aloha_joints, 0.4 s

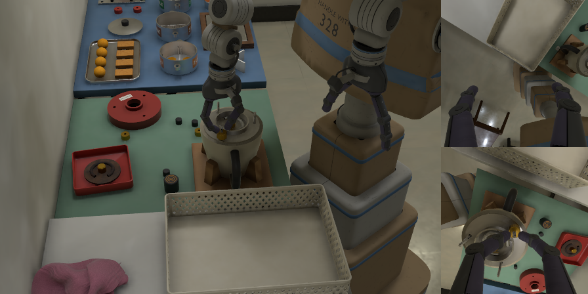R joints 122 2 -132 101 -45 23 -158, 384 -117 190, 0 0 -100, 96 -28 0, 12, tips 0 -15 146, 0 14 147. L joints 149 27 -119 114 -70 45 -98, 332 223 381, 0 0 -100, 0 -100 0, 126, tips 0 75 146, 0 -74 147. Torso joints 482. Base. Camera 1102 774 1103, -47 -59 -65, -78 63 0
[2.593, 0.469, -2.078, 1.988, -1.222, 0.791, -1.711, 1.00, 0.000, 0.075, 0.146, 0.000, -0.074, 0.147, 2.133, 0.041, -2.301, 1.756, -0.792, 0.404, -2.756, 0.10, 0.000, -0.015, 0.146, 0.000, 0.014, 0.147, 0.482, 0.000, 0.000, 0.000]

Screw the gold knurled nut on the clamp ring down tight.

[2.593, 0.468, -2.079, 1.986, -1.222, 0.792, -1.713, 1.00, 0.000, 0.075, 0.146, 0.000, -0.074, 0.147, 2.085, 0.051, -2.277, 1.743, -0.828, 0.372, -2.556, 0.10, 0.000, -0.015, 0.147, 0.000, 0.014, 0.147, 0.481, 0.000, 0.000, 0.000]
